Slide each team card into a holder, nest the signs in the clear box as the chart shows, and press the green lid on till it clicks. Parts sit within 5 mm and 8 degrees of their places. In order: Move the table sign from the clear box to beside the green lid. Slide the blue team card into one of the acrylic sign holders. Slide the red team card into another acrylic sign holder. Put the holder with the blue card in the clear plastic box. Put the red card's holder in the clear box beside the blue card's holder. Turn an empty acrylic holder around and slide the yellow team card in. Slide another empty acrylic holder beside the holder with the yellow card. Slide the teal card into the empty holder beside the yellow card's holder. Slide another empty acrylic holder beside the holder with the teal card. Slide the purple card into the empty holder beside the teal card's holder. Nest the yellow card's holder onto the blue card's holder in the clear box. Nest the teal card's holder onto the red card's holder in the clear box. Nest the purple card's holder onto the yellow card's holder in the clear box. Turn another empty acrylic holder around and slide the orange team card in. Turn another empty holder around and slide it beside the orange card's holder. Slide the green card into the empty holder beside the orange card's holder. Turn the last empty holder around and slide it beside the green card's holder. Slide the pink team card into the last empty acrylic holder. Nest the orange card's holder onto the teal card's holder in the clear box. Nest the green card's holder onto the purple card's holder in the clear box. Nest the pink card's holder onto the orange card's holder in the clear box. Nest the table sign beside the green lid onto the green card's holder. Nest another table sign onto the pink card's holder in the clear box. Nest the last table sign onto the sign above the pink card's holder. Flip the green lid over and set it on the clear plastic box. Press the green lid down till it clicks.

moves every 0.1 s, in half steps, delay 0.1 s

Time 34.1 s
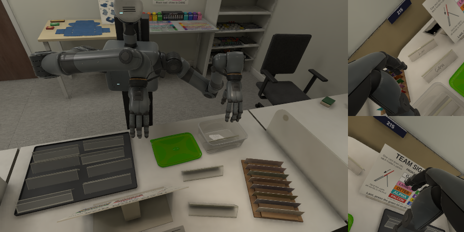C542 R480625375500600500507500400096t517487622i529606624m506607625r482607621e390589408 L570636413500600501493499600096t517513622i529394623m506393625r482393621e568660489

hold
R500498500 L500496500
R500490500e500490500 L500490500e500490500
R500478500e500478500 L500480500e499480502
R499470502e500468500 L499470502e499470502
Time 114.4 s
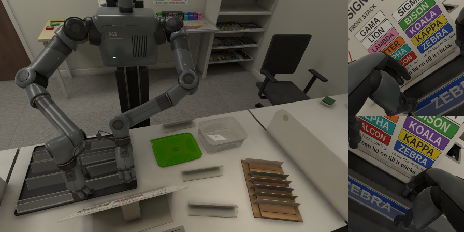C542 R421694348509594533529529409042t517518624i526576625m506576625r487540566e356618423 L459684356502600495469506595039t517481624i526425625m506425625r485425621e525614431

hold
Lt500507500i500503501m500503501r500504500
Lt501512501r500503501
Lt503510501
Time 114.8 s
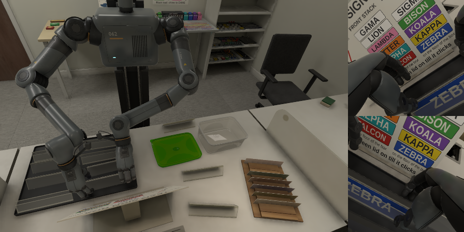C542 R421694348509594533529529409042t517518624i526576625m506576625r487540566e356618423 L459684356502600494469506595042t517485624i526426625m506427625r485427621e525614431

Lt502508500i500503500m500503500r500503500
Lt501508500i500503500m500503500r500504500
Lt500507500i500503500m500503500r500504500
Lt500506500i500503500m500503500r500504500
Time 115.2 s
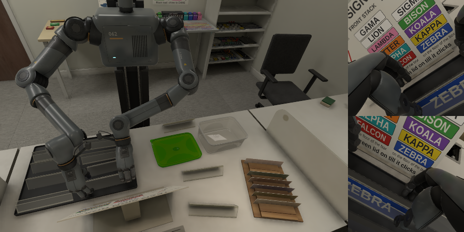C542 R421694348509594533529529409042t517518624i526576625m506576625r487540566e356618423 L459684357502600494469506595050t519497625i526430625m506430626r485431622e525614431

Lt499506500i500503500m500504500r500504499
Lt499506499i500504500m500504500r500505499
Lt499508498i500504499m500504499
Lt499510497i500504499m500504499
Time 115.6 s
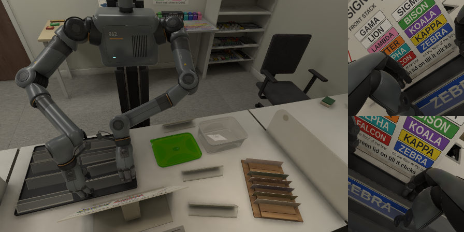C542 R421694348509594533529529409042t517518624i526576625m506576625r487540566e356618423 L459684357502600494469506595053t518504624i525434625m506435626r486436621e525614431

Lt499506498i500503499r500501500
Rt500504500i500497500m500497500 Lt499504499i500502500
Rt500506500i500495500m500495500
Rt500506500m500495500 Lt500502500
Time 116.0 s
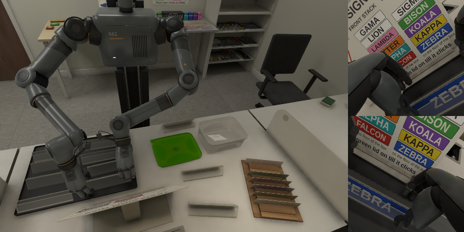C542 R421694348509594533529529409039t517519624i526574625m506575625r487540566e356618423 L459684356502600494469506595058t517513622i525438625m506438625r486438621e525614431

Rt500505500i500495500m500495500 Lt500502499
Rt500505500i500495500m500495500 Lt500502499
Rt500500499i500495500m500500499
Ri500495500m500500499 Lt500500501
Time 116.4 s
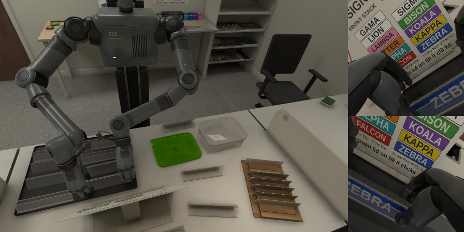C542 R421694348509594532529529409029t517523624i525568625m506571625r487540566e356617423 L459684357502600494469506595060t517514621i525438625m506438625r486438621e525614431

Ri500495500 Lt500499501
Ri500495500
Rt500502500i500499500m500499500 Lt500501500
Rt501508499i500498499m500497499r500500499
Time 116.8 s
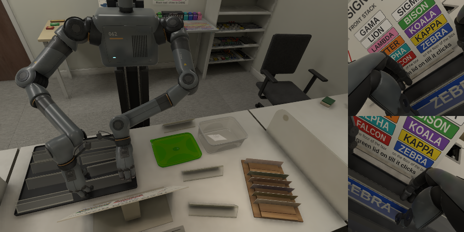C542 R421694348509594533529529409028t517523623i525564625m506570624r487540566e356618423 L459684357502600494469506595060t517515621i525438625m506438625r486438621e525614431

Rr500500497
Ri500497499
R502500496508500502500m500498500r500500497
R503500495515500505500t500506499r500501498
R503500493517498506500m500497500r500501498
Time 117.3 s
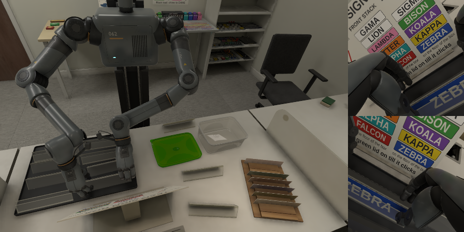C542 R421694347509593536529532410026t517524623i525563624m506570624r487540563e359617421 L459684357502600494469506595061t517515621i525438625m506438625r486438621e525614431

R503500493517498506500
R503500493519500507500
R503500493519500507500 L496502498
R502500492519500507500 L479508492500502500500
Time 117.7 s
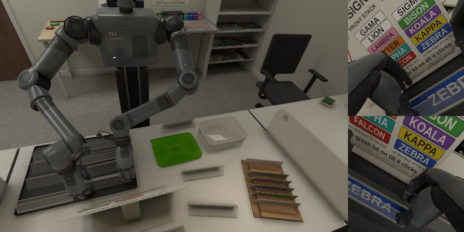C542 R422693346505588548527545415026t517524623i525563624m506569624r487541561e365616415 L459684357502600494469506595061t517515621i525438625m506438625r486438621e524614431

R502502492517500506500 L460516486
R502502492517500506500 L450518485
R501502494515500505500 L450520485
R502502496510500502500 L450520485500502500500
